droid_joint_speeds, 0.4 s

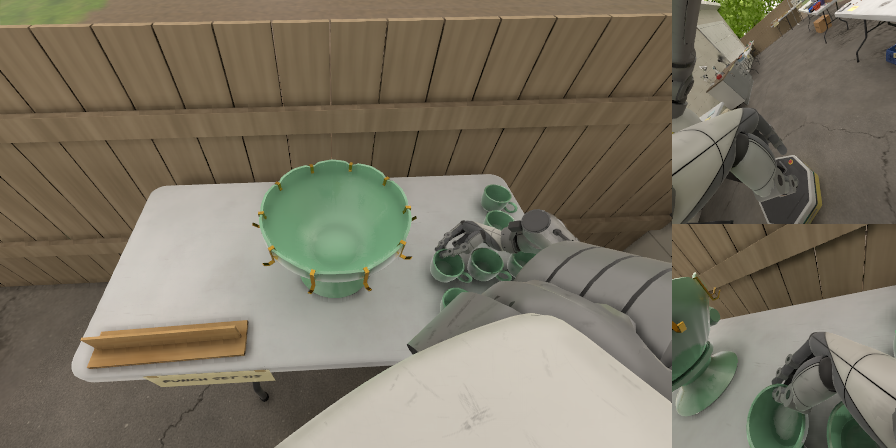R joints -37 41 26 104 98 -50 13, 305 -551 60, 28 76 -59, 85 -48 -22, 0, tips 17 40 134, 26 55 135, 6 58 135, -11 44 63. L joints 96 68 -90 116 127 -105 -137, 484 298 353, 0 0 -100, 93 -37 0, 21, tips 14 -25 134, 16 -76 135, 7 -47 80, -11 -43 71. Torso joints 772. Base. Head -38 50. Camera 114 -48 726, 50 -39 -77, -61 -79 0

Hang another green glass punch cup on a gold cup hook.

[-0.17, 0.13, 0.19, 0.31, 0.02, -0.02, 0.28, 1.00, 0.000, 0.008, -0.002, -0.001, 0.001, 0.000, 0.001, -0.003, -0.002, 0.000, 0.003, -0.007, 0.00, 0.00, 0.00, 0.00, 0.00, 0.00, 0.00, 0.81, 0.000, 0.000, 0.000, 0.000, 0.000, 0.000, 0.000, 0.000, 0.000, 0.000, 0.000, 0.000, 0.000, 0.000, 0.000, 0.000, 0.00, 0.00]
